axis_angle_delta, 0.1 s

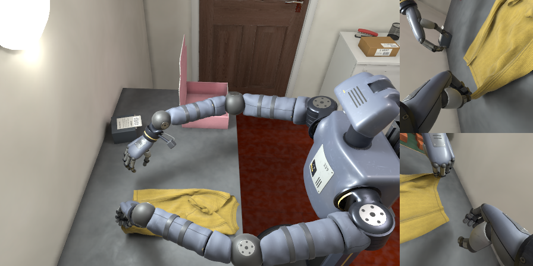R 757 -153 910, 12 -2 -99, 79 60 9, 35, tips 14 22 125, 21 72 126, 4 72 125, -13 73 122, -28 75 109. L 768 85 875, 44 16 -88, -15 98 10, 0, tips 13 -45 124, 20 -54 127, 4 -49 125, -12 -47 122, -27 -49 109. Base. Camera 523 635 1879, -1 -71 -70, -100 0 1

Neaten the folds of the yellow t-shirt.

right position: 0.0 0.0 0.0; thumb: 0.0 0.0 0.0; index: 0.0 0.0 0.0; middle: 0.0 -0.1 0.0; ring: 0.0 -0.1 0.0; little: 0.0 -0.1 0.0
left position: 0.0 -1.1 0.2; rotation: 0.97 -0.24 0.00 4.1; thumb: 0.3 -1.7 -0.7; index: -0.1 1.5 -0.6; middle: 0.0 0.4 -0.2; ring: 0.0 -0.1 0.0; little: 0.0 -0.1 0.0
base: 0.0 0.0 0.0
